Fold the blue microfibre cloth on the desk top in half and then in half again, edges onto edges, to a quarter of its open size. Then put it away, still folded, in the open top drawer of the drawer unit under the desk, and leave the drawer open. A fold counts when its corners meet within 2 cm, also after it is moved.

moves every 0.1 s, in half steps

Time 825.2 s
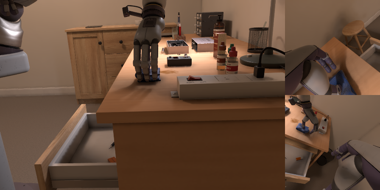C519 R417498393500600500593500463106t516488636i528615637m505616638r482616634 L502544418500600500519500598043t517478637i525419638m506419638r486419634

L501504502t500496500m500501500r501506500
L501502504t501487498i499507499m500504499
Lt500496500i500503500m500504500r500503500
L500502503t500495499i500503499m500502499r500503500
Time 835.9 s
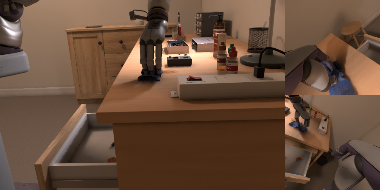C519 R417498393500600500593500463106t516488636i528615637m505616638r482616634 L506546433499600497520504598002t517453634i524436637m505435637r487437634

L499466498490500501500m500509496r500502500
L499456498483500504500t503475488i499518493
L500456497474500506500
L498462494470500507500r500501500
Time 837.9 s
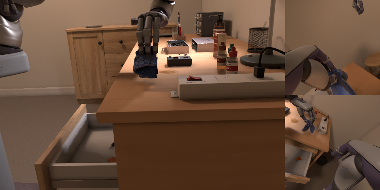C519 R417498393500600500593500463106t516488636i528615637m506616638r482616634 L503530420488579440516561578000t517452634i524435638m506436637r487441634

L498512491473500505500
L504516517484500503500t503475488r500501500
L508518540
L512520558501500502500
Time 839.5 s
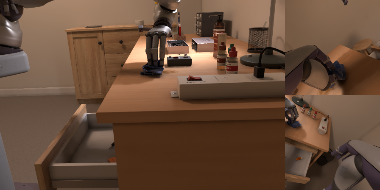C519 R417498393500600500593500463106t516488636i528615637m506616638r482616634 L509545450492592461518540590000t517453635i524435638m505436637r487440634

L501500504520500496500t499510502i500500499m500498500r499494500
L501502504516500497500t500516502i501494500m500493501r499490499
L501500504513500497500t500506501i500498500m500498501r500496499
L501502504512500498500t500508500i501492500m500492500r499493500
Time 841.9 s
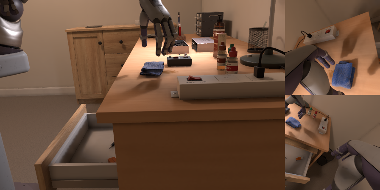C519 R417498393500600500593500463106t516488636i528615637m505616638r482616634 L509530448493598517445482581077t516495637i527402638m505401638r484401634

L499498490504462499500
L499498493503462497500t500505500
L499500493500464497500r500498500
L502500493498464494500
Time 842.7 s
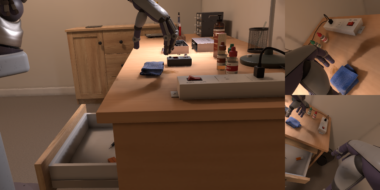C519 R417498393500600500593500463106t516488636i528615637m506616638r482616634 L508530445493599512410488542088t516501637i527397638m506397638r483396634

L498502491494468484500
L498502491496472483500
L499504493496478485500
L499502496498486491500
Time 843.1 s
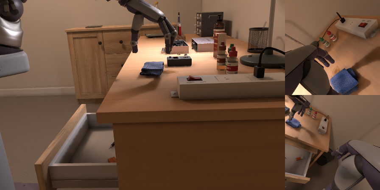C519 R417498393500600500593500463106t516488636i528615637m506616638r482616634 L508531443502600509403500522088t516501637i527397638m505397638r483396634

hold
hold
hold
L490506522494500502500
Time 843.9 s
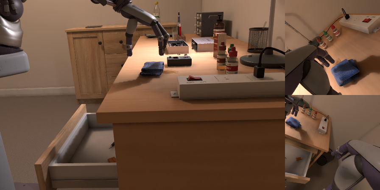C519 R417498393500600500593500463106t516488636i528615637m506616638r482616634 L502535452502600501402502519088t516501637i527397638m505397638r483396634

L491532508
L497526497
L499518493
L499514490
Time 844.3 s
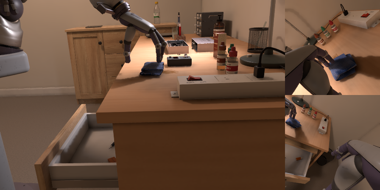C519 R417498393500600500593500463106t516488636i528615637m506616638r482616634 L501540452502600500402502519088t516501637i527397638m506397638r483396634

L498514491
L499512496
L500510497
L500510500
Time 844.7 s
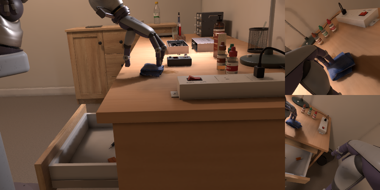C519 R417498393500600500593500463106t516488636i528615637m506616638r482616634 L501543451502600500402502519088t516501637i527397638m506397638r483396634

L500508500
hold
L500500500
L500492500
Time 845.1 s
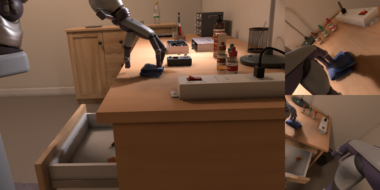C519 R417498393500600500593500463106t516488636i528615637m505616638r482616634 L501544451502600500402502519088t516501637i527397638m506397638r483396634

L499484498
L498480494
L501478489i500499500m500499500r500499500
L511474483503502500500
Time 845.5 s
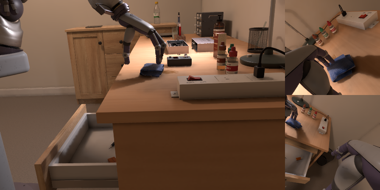C519 R417498393500600500593500463106t516488636i528615637m505616638r482616634 L500540450501600500402501519088t516501637i527397638m506396638r483396634

L522470479506502498500t500501500i500499500
L526470475509502498500m500499500
L525474477509502498500i500499500r500499500
L522478479509500498500
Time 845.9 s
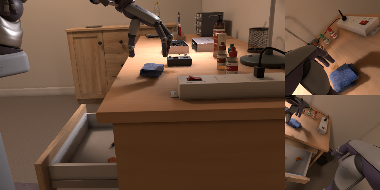C519 R417498393500600499593500463106t516488636i528615637m506616638r482616634 L506534445503600505402501521090t516502637i527396638m506395638r483395634

L516482484506500498500
L508490491
hold
hold
hold
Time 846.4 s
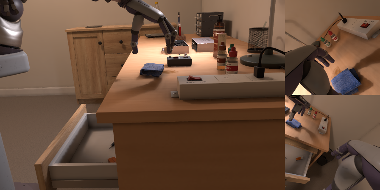C519 R417498393500600500593500463106t516488636i528615637m506616638r482616634 L508531443504600508402502521091t516502637i527395638m505395638r483394634

L482504510497500500500i500501500
L466508521493498501500i500501500r500501500
L455512527491498502500t500496501i500503501m500501500
L454520529490498503500t500499500i500501500
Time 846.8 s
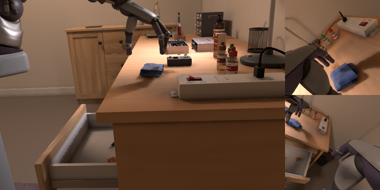C519 R417498393500600500593500463106t516488636i528615637m506616638r482616634 L501533446503600504402502521089t516501637i527396638m505395638r483395634

L464522525t500496500i500502500
L476524518494500502500t500492501i500505500m500503500
L488526510t500501500i500499500m500499500
L496526508m500499500
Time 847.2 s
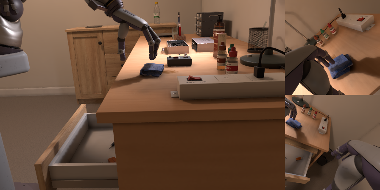C519 R417498393500600500593500463106t516488636i528615637m506616638r482616634 L496538450502600499402502520081t517496638i527400638m505397638r483395634

L501522504
L502516506t500503499
L501508507
L501504510
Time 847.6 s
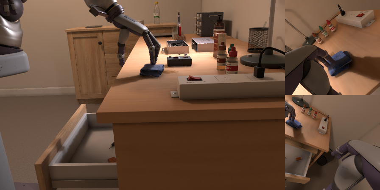C519 R417498393500600500593500463106t516488636i528615637m505616638r482616634 L496542452502600499402502520088t516501637i527397638m506396638r483395634

L501502510
L502500512
L502500512
L501500510
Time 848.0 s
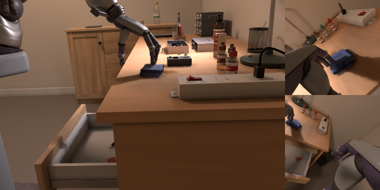C519 R417498393500600500593500463106t516488636i528615637m505616638r482616634 L496542454502600499402502520089t516501637i527397638m506396638r483395634

L501496507
L501492504
L501484502
L503478497
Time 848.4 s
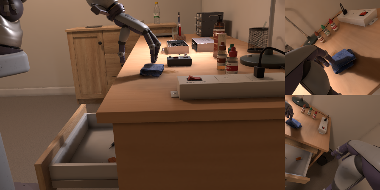C519 R417498393500600500593500463106t516488636i528615637m505616638r482616634 L496540455502600499402502520089t516501637i527397638m506396638r483395634

L516476481504500499500
L532476463507502499500i500499500m500499500
L541476455509502498500
L539476456509500498500t500501500r500499500
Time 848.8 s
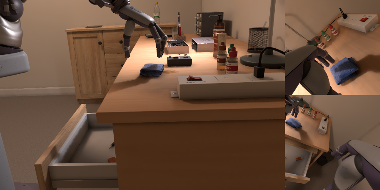C519 R417498393500600499593500463106t516488636i528615637m506616638r482616634 L502535449502600504402502521090t516501637i527396638m506395638r483395634

L533480462509500498500
L525484471506502498500
L513492484
L505496496502500499500
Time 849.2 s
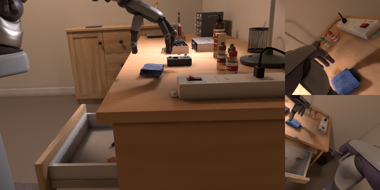C519 R417498393500600499593500463106t516488636i528615637m505616638r482616634 L508531443503600508402501522091t516502637i527396638m505395638r483394634

hold
L500500500
Lt500496500i500501500m500503500r500503500
L501500502501506507500t500496501m500501500r500504500
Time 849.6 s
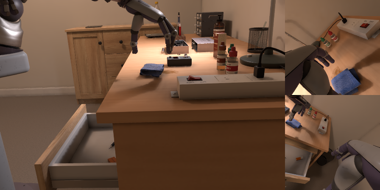C519 R417498393500600500593500463106t516488636i528615637m506616638r482616634 L508531443503600508402502522090t516502637i527396638m505395638r483395634

L503502503504512515500t501487501i500506501m500504500r500505500
L504500505505518519500t500496500i500503500m500504500
L504500505507522523500t500495500i499508500m500507500r501507500
L505500506507524523500t500494499i499508499m500511500r501512500
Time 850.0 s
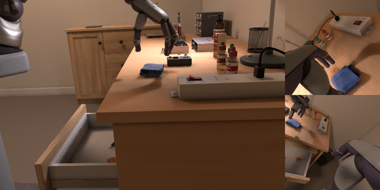C519 R417498393500600500593500463106t516488636i528615637m505616638r482616634 L508531444491599512407487533077t517494637i527401639m505400638r484401634

L501502504508526522500t500491500i499509500m500512500r501512500
L500500506508530519500t500490500i499510500m500512500r501512500
L497502503507532518500t500490500i499511500m500511500r500505500
L498502504506534513500t500492500i499510500m500506500r500505500
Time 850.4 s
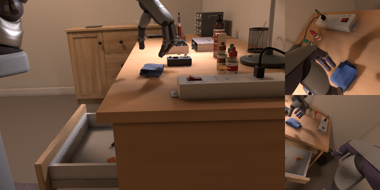C519 R417498393500600499593500463106t516488636i528615637m506616638r482616634 L508531445480596520419473551052t517483637i526414639m505415638r485415634

L497502505504536507500t500498500m500504500r500504500
L496500508500536503500t500498500
L499500508496536498500t500495499i500504499m500503499
L499500508495536497500t500498500i500500499m500501500
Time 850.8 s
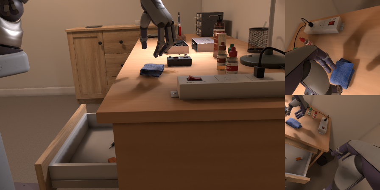C519 R417498393500600500593500463106t516488636i528615637m505616638r482616634 L508531447484596525436471571042t517478637i525420638m506419638r485418634

L498500510493534498500
L498500510493534498500i500498500m500499500
L498502510490534498500
L496502508490534498500
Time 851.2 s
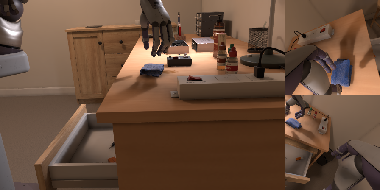C519 R417498393500600500593500463106t516488636i528615637m506616638r482616634 L508532448493597522456477587042t517478637i525420638m506419638r485419634

L498502510490536498500
L499502508489534499500
L501502510487534500500
L499502508487534500500
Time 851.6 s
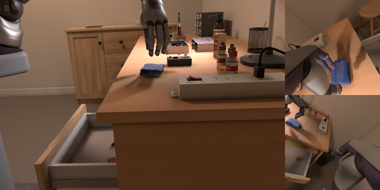C519 R417498393500600500593500463106t516488636i528615637m506616638r482616634 L508532450499599515480485597042t517478637i525420638m505419638r485419634

L501504510487534500500
L499506511488534502500
L499506511488534502500
L501506510488530502500
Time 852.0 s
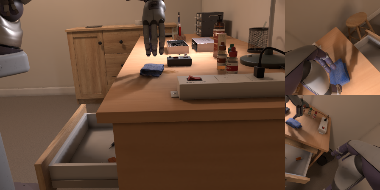C519 R417498393500600500593500463106t516488636i528615637m505616638r482616634 L508533452501600506506494600042t517478637i525420638m505419638r485419634

L501506510490524503500
L501510510493518504500
L501514507496510501500
L502524506
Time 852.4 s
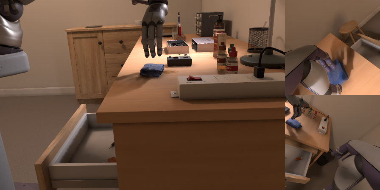C519 R417498393500600500593500463106t516488636i528615637m505616638r482616634 L508535454500600500520500598042t517478637i525420638m506419638r485419634

L501532504
L500528503
L500518503
L501512504
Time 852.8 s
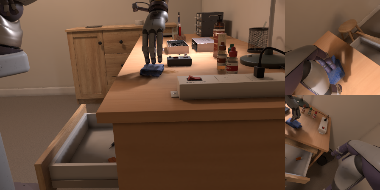C519 R417498393500600500593500463106t516488636i528615637m506616638r482616634 L508541454500600500520500598042t517478637i525420638m506419638r485419634

L501508507
L502506509
L502506509
L501504510
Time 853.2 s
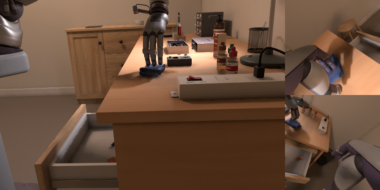C519 R417498393500600500593500463106t516488636i528615637m505616638r482616634 L509542456500600500520500598042t517478637i525420638m505419638r485419634

L499502508
L499502508
L501502510
L501498510
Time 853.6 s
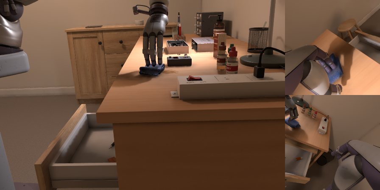C519 R417498393500600500593500463106t516488636i528615637m506616638r482616634 L508543458500600500520500598042t517478637i525420638m505419638r485419634

L502496509
L501494507
L502490506
L501480504
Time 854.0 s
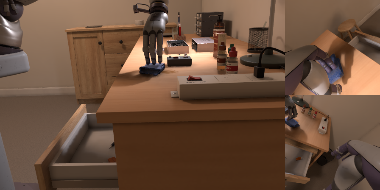C519 R417498393500600500593500463106t516488636i528615637m506616638r482616634 L509541460500600500520500598042t517478637i525420638m505419638r485419634

L501474502
L502470496
L502472493
L500480494
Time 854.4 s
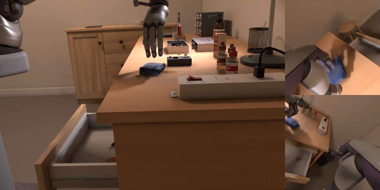C519 R417498393500600500593500463106t516488636i528615637m505616638r482616634 L509535459500600500520500598042t517478637i525420638m506419638r485419634

hold
hold
hold
L494500474506502500500
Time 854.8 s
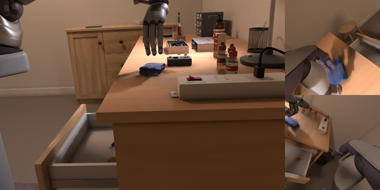C519 R417498393500600500593500463106t516488636i528615637m506616638r482616634 L509534459500600500520499598042t517478637i525420638m505419638r485419634

L486502446510506499500
L481504425515508496500
L478506419516506494500
L479508426515506496500
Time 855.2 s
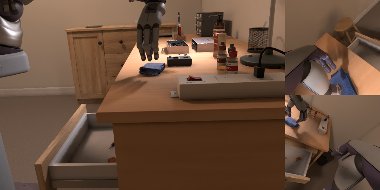C519 R417498393500600499593500463106t516488636i528615637m506616638r482616634 L505535442503599511525488596042t517478637i525420638m506419638r485419634

L485514445512506498500
L491522468
L496530485502500499500
L499534496
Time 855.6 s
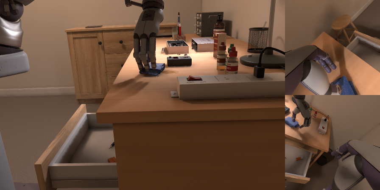C519 R417498393500600500593500463106t516488636i528615637m506616638r482616634 L503540436504599515526484595042t517478637i525420638m506419638r485419634

L499536498
L500528500
L500516500t500498500i500502500m500502500r500503500
L501508502502500499500t500495499i500501500m500501500r500505500
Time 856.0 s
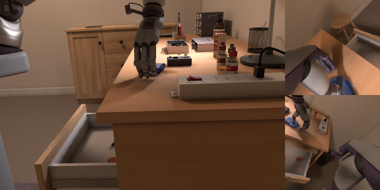C519 R417498393500600500593500463106t516488636i528615637m505616638r482616634 L503546436504599515526484595041t517477637i525421638m505420638r486420634

L501504504504500499500t501488497i500505499m500503499r500505500
L501500504t500496500i500504500m500504500
L501502504504500499500t500494499m500502500r500502500
L502502506t499503501i500499501r500502500
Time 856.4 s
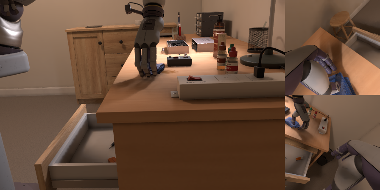C519 R417498393500600500593500463106t516488636i528615637m505616638r482616634 L504546437505598519526481595030t517470636i525425638m505423637r486424634

L501500507t499499501i500503501m500504501r500505500
L502498509496500501500i500504500
L504498507491500502500t500497501i499506500m500505500r500505500
L504498507485500504500t500496500i499506500m500506500
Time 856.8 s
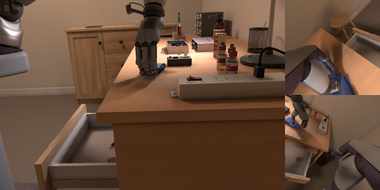C519 R417498393500600500593500463106t516488636i528615637m505616638r482616634 L504545439504599515526485595023t517468637i524429638m505428638r487430634

L502496509481500505500t500496500i499505500m500506500r500505500
L503498510481500505500t500495500i500505500m500505500
L503498510484500506500t500496500i499506500m500506500r500505500
L501500507488500505500t500496500m500505500r500504500
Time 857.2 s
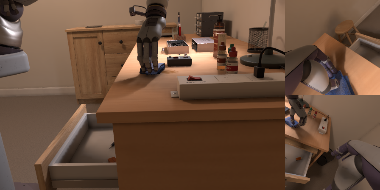C519 R417498393500600500593500463106t516488636i528615637m505616638r482616634 L504544440500600502526498596011t517463637i524436638m506435638r487435634

L501502504493500501500t500497499i500503499m500501499r500504500
L501502502t501484495i499509497m500505498r501506500
Lt503474490i499515494m500508497
Lt503475490i499514494m500508497
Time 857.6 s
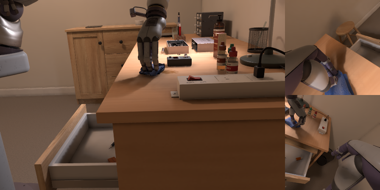C519 R417498393500600500593500463106t516488636i528615637m506616638r482616634 L504544441500600500526500596000t517455635i523440637m505440636r488441634

Lt503477489i499515493m500506497r500502500
Lt504475488i499517493m500507497
Lt504474488
L500498500r500501500
L500496500t504473487i498519492m500508496r500502500
L500490500
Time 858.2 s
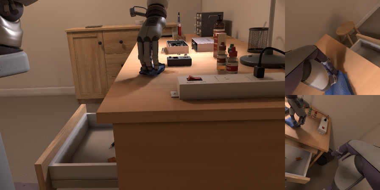C519 R417498393500600500593500463106t516488636i528615637m505616638r482616634 L504544441500600500526500596000t517453635i523440638m505441637r488443634

L500484500r500502500
L500478500t504474487
L500476500
L500484500m500509496
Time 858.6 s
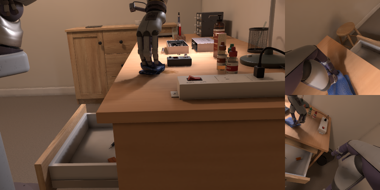C519 R417498393500600500593500463106t516488636i528615637m505616638r482616634 L504540441500600500526500596000t516452634i523440638m505441637r488445634

Li498519491
hold
hold
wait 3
L502492512497502503500
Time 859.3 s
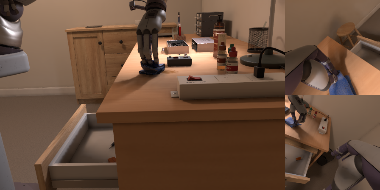C519 R417498393500600500593500463106t516488636i528615637m505616638r482616634 L504539441500600500527500596000t516452634i523440638m506441637r488445634

L504482523494504502500
L505482527493504501500
L501488523494504502500
L498504510498506501500
